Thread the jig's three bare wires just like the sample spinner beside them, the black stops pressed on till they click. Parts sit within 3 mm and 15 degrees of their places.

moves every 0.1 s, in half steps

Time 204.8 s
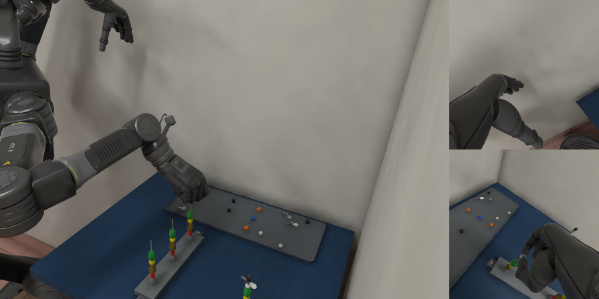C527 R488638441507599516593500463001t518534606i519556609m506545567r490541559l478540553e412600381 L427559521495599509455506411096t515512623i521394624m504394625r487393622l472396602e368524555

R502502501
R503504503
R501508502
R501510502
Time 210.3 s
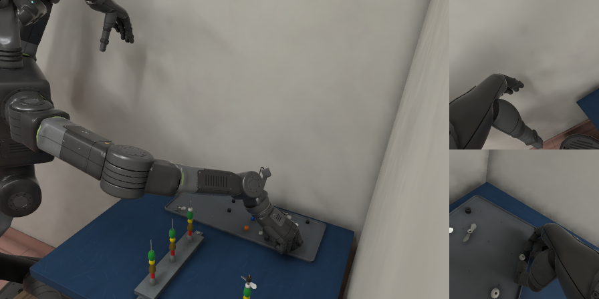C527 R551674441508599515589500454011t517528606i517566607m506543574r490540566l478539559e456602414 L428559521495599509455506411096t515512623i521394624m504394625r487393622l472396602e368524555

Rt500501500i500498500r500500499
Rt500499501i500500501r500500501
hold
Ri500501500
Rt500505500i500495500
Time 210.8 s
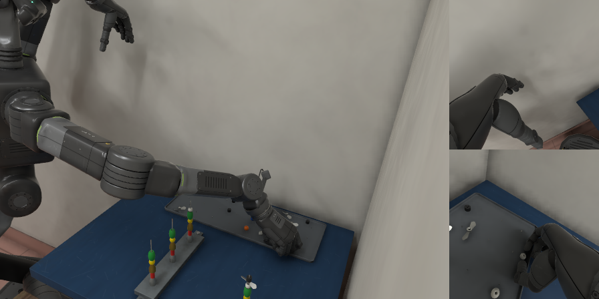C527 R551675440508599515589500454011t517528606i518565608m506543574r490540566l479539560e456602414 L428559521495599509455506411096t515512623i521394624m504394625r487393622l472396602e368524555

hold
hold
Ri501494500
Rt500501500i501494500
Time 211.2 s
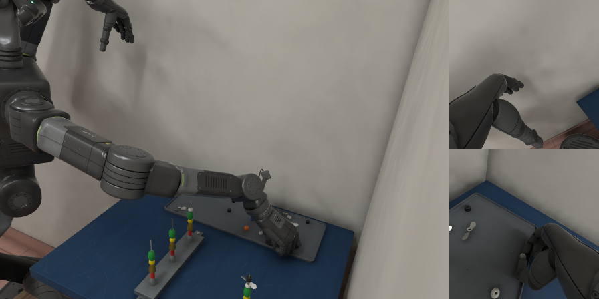C527 R551675440508599515589500454003t517533606i518560608m506543574r490540566l479539560e456602414 L428559521495599509455506411096t515512623i521394624m504394625r487393622l472396602e368524555

Rt500501500i501494500
Rt500502500i500494499
R499498502t500499500i500499499
Rt501502499i501497498m500500499r500500498l500500499
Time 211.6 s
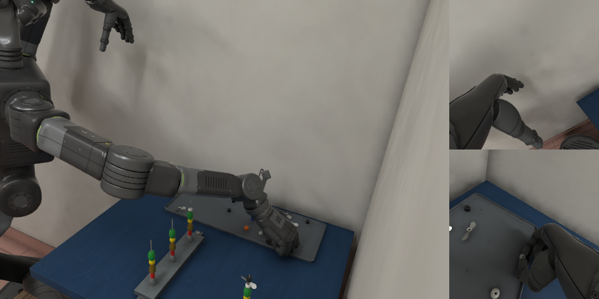C527 R551675440508599515589500454000t517534607i519555609m506543574r490540566l479539560e456602414 L428559521495599509455506411096t515512623i521394624m504394625r487393622l472396602e368524555

Rt501502498m500500497r500500497l500500497
Rt501503498
Rt500503498i500496498m500500497r500500497
Rt500503499m500500497r500500497l500500498
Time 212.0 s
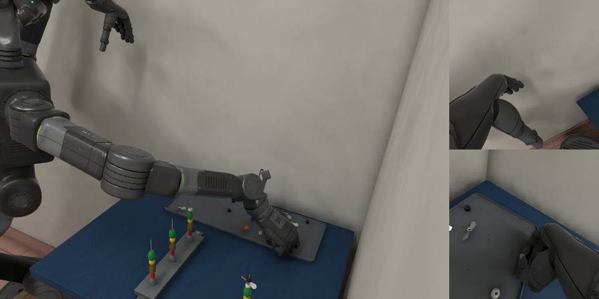C527 R551675440508599515589500454000t518534606i519555608m506543571r490540563l479539557e456602414 L428559521495599509455506411096t515512623i521394624m504394625r487393622l472396602e368524555

Rm500500497l500500498
R498492501m500500497r500501498l500501498
R496484499
R487470498
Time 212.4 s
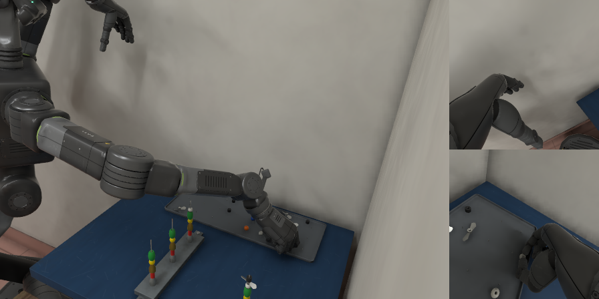C527 R551674441508599515589500454000t517534607i519555608m506543567r490541560l479540555e456602414 L428559521495599509455506411096t515512623i521394624m504394625r487393622l472396602e368524555

R469460494500498500500m500501499r500501498l500500499
R446452487
R421444479500496500500
R403440476
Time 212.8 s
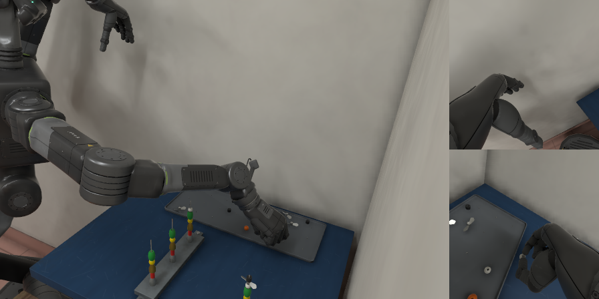C527 R539664437508598515589500455001t517534607i519555608m506544566r490541559l478540554e449599404 L428559521495599509455506411096t515512623i521394624m504394625r487393622l472396602e368524555

R397438474500496500500
R395440475500496500500
R397440474501494502500
R395440477
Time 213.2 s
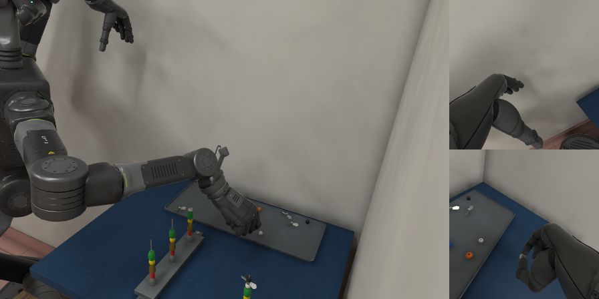C527 R519653432508598516591499458001t517534607i519555608m506544566r490541559l478540554e431597390 L428559521495599509455506411096t515512623i521394624m504394625r487393622l472396602e368524555

R397438476501496502500e404508449
R395440477501496502500e402512458
R397442476501494502500e399516463
R397442474501494502500
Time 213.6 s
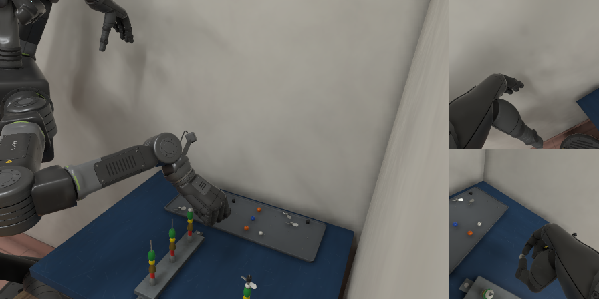C527 R502643428508598516592499460001t517534607i519555608m506544566r490541559l478540554e413599381 L427559521495599509455506411096t515512623i521394624m504394625r487393622l472396602e368524555

R397442476
R402456479499496502500
R413476480499496502500e410516491
R437502485501496502500e426514497
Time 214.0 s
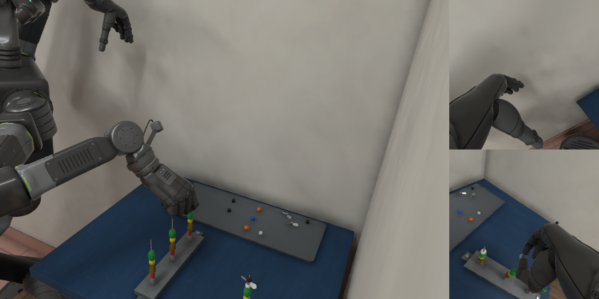C527 R481634422508598516593499462001t517534607i519555608m506544566r490541559l478540554e394601378 L427559521495599509455506411096t515512623i521394624m504394625r487393622l472396602e368523555

R467520493e456512500
R489522499501498502500
R499512502
hold
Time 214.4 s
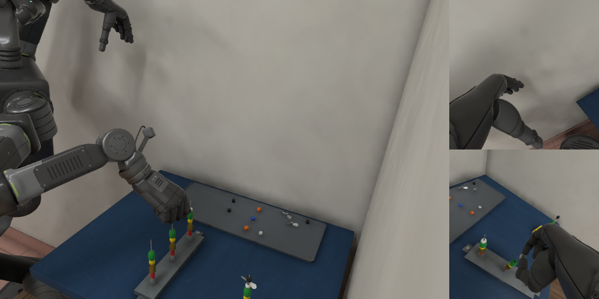C527 R478638422507598516593500463001t517534607i519555608m506544566r490541559l478540554e388603378 L428559521495599509455506411096t515512623i521394624m504394625r487393622l472396602e368524555

hold
hold
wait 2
R503500503
R504500505
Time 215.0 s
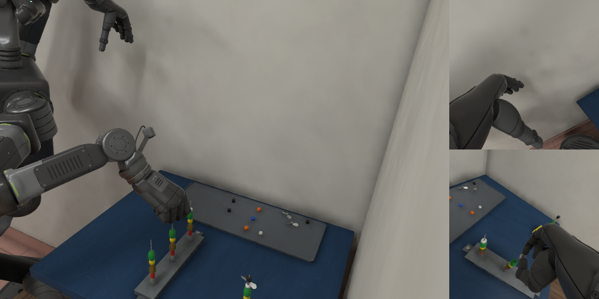C527 R478638422507598516593500463001t517534607i519555608m506544566r490541559l478540554e388603378 L427559521495599509455506411096t515512623i521394624m504394625r487393622l472396602e368524555

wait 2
R501498502
hold
R502498501502500501500
R504498499506500507500
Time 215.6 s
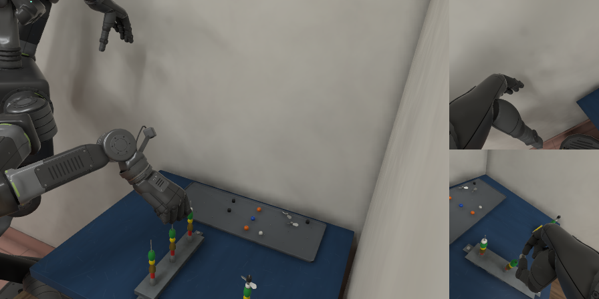C527 R479638422506598518593501463001t517534607i519555608m506544566r490541559l478540554e388602378 L427559521495599509455506411096t515512623i521394624m504394625r487393622l472396602e368524555

R504500499509500508500
R502502501
R501506504
R499508504
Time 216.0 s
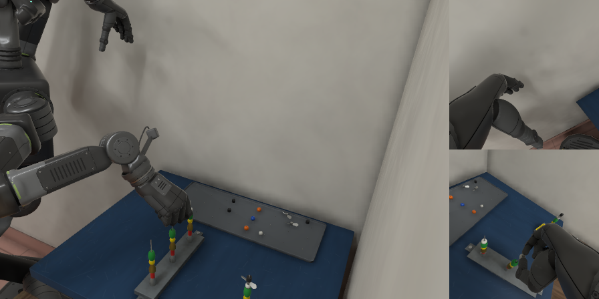C527 R479639421503598521593505463001t517534607i519555608m506544566r490541559l478540554e389602378 L427559521495599509455506411096t515512623i521394624m504394625r487393622l472396602e368524555

R499512502
R501514502
R501522502t500504498i501497499
R501528502
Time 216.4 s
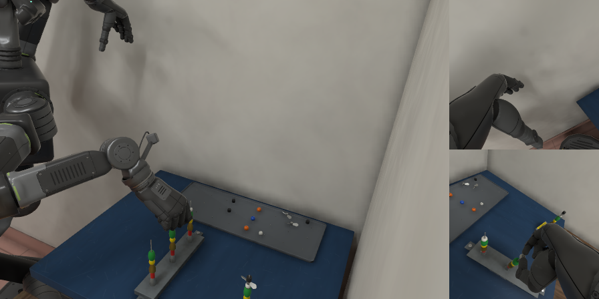C527 R479643421503598521593505463000t517534607i519555608m506544566r490541559l478540554e388602378 L427559521495599509455506411096t515512623i521394624m504394625r487393622l472396602e368524555

R501530502e496508501
R501524504
R501516504
hold
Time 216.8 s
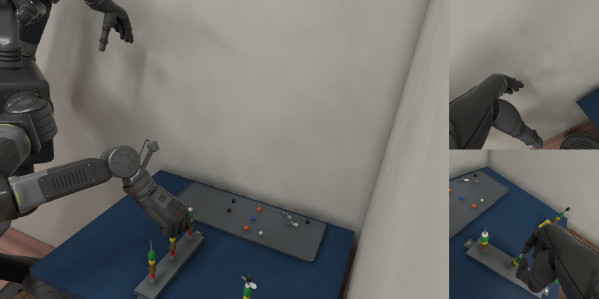C527 R479647422503598521593505463000t517534606i519555609m506544566r490541559l478540554e388603378 L427559521495599509455506411096t515512623i521394624m504394625r487393622l472396602e368524555

hold
hold
R501496502t500502499i500497499
Rt500501500i500499500
R501494502t500499500i500501500
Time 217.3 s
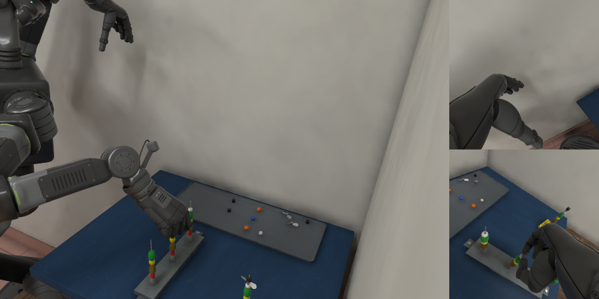C527 R479647421503598521593505463000t517534607i519555609m506544566r490541559l478540554e388603378 L427559521495599509455506411096t515512623i521394624m504394625r487393622l472396602e368524555

R501492502t500498500i500502500
R501482502t500497500i500503500
R501468504t500493500i499509499m500500503r500500502l500500502
R502448506t500492501i499511499m500499505l500500503
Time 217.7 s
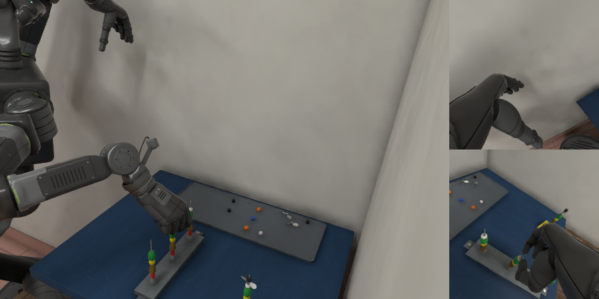C527 R479645421503598521593505463004t517532607i519558609m506544567r490541559l478540554e388603378 L427559521495599509455506411096t515512623i521394624m504394625r487393622l472396602e368524555

R507436508500498500500t500495501i498509499m500500506l500500503e516500499
R526446517500494500500t500499500m500500505r500500502l500500503e540500501
R550470529498488499500e561492503
R578502544498480499500r500500502e583490507
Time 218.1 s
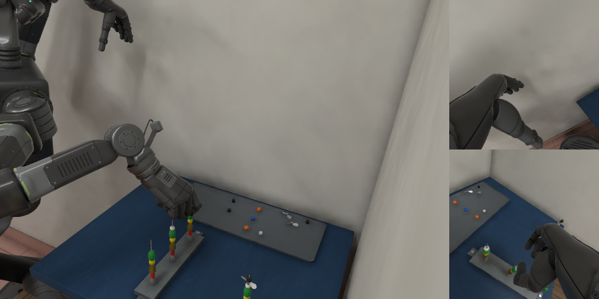C527 R482635423503598521594504466015t517526607i517568608m506544573r490541562l478540557e395602378 L427558521495599509455506411096t515512623i521394624m504394625r487393622l472396602e368524555

R592526552498476499500r500500502e591488513
R600538556499476498500l501500501e598486521
R597548555498476499500r500500502
R593552554497476497500
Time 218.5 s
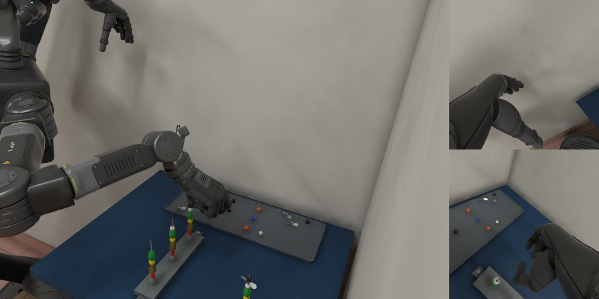C527 R502641434500598520598504483014t517526607i517568608m506544574r490541564l479540559e414599382 L428559521495599509455506411096t515512623i521394624m504394625r487393622l472396602e368524555

R588558551498478494500l500499501
R586566550499478496500r500499501
R585568548499478496500
R587570547499478496500
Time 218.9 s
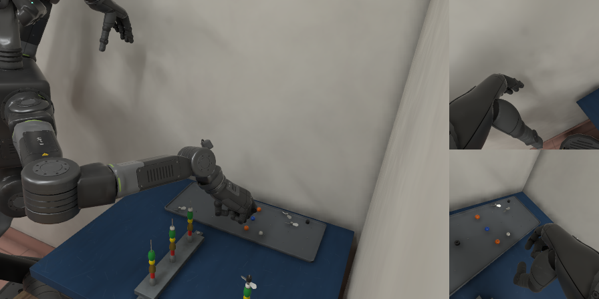C527 R519654444498598519600502498014t517526607i517568608m506544574r490541565l478539560e431597389 L427559521495599509455506411096t515512623i521394624m504394625r487393622l472396602e368524555

R587570547499478496500r500500501
R578562544497482497500e576500561
R565554537497484497500
R547540526499490496500
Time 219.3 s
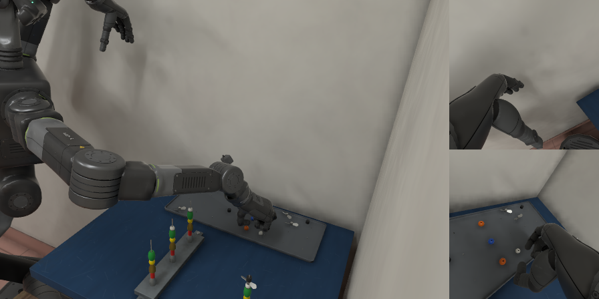C527 R534666452497598517599501512014t517526607i517568608m506544574r490540566l478539560e446598401 L428559521495599509455506411096t515512623i521394624m504394625r487393622l472396602e368524555

R525534515499494498500
R510520505
R502506501499498498500
hold
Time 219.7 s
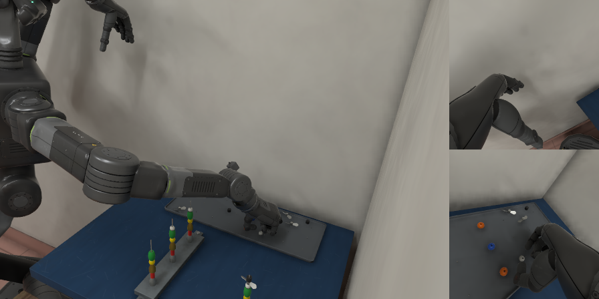C527 R538671454497599517599501515014t517526607i517568608m506544574r490540566l478539560e450599406 L428559521495599509455506411096t515512623i521394624m504394625r487393622l472396602e368524555

hold
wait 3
R496498499
hold
hold
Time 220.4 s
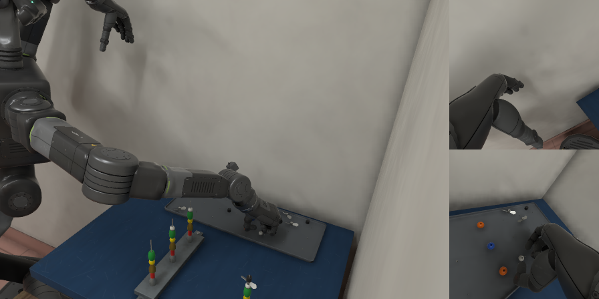C527 R538671454497599517599500515014t517526607i517568608m506544574r490540566l478539560e450599405 L428559521495599509455506411096t515512623i521394624m504394625r487393622l472396602e368524555

hold
R500502500t500502500i500498500
R502508499500502500500t500502499i500497499r500500499l500500499
R502516501t500502500i500498500r499500500l501500500
R499520502t500501499i500498499
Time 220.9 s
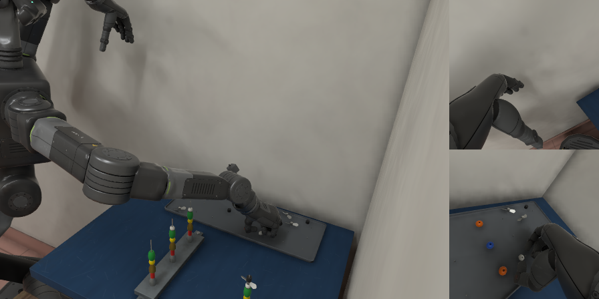C527 R538672453497599517599500514012t517528606i517566608m506544574r490540566l478539559e450600406 L428559521495599509455506411096t515512623i521394624m504394625r487393622l472396602e368524555

R499514502t501500500i500499500
Rt500500499i500498499
Rt500500501i500500501
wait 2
Rt500505500i500495500
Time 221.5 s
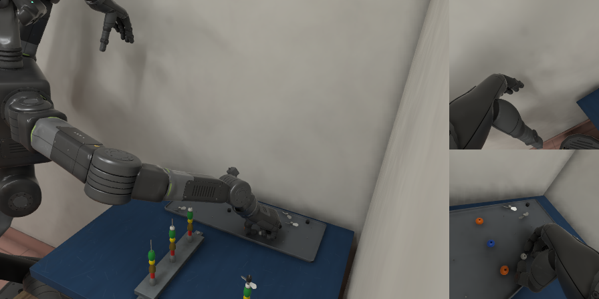C527 R538675453497599517599500514011t517529607i517565608m506544574r490540566l479539560e451600406 L428559521495599509455506411096t515512623i521394624m504394625r487393622l472396602e368524555

hold
Ri501494500
Ri501494500
Rt500501500i501494500
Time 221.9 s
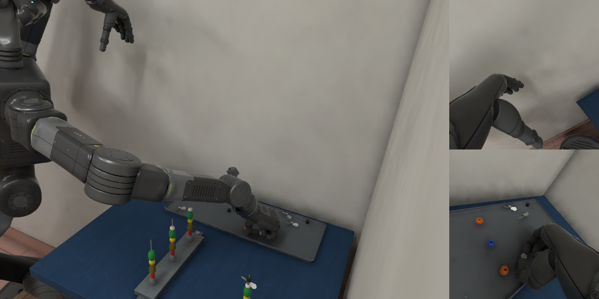C527 R538675453497599517599500514002t517533607i519558608m506544574r490540566l479539560e451600406 L428559521495599509455506411096t515512623i521394624m504394625r487393622l472396602e368524555

Rt500502500i500494500
Rt500503500i500494500
Rt500500499i500498499
Rt501502498i501497497m500500498r500500497l500500498
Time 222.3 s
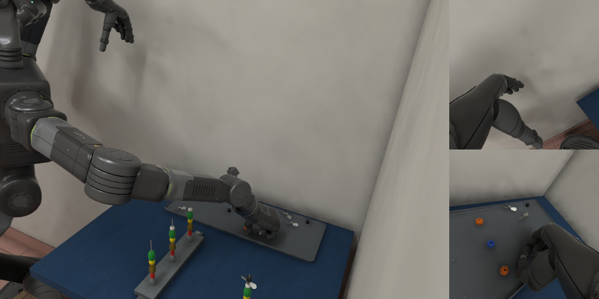C527 R538675453497599517599500514001t517533607i518555609m506544574r490540566l479539560e451600406 L428559521495599509455506411096t515512623i521394624m504394625r487393622l472396602e368524555

Rm500500497l500500497
Rt500504498i501495497m500500497
Rm500500497r500500497l501500497
Rt499503499i500496498m500500497
